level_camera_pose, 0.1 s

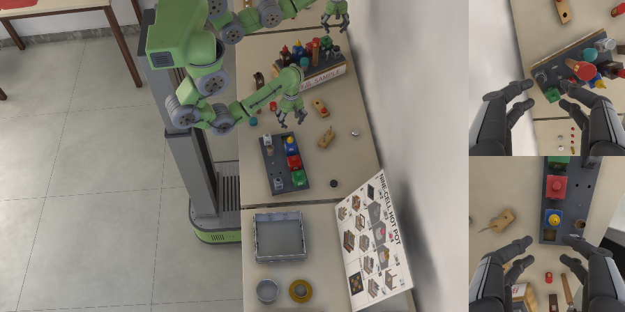R 77 1424 1153, -1 100 -1, -96 -1 -27, 44, tips 18 -30 147, 18 31 147, -18 30 147, -18 -30 147. L 302 1322 1587, 0 100 1, -100 0 9, 42, tips 18 29 147, 18 -29 147, -18 -29 147, -18 29 147. Base. Camera 1612, -9 82 57, 99 11 0
R519856538499600499404499473044t500500500i500500500m500500500r500500500 L576830647500600501400500509042t500500500i500500500m500500500r500500500 B500500500

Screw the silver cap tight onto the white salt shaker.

R520856541499600498404498473044m500501500 L577832649500600500400500509042i500499500 B517535499
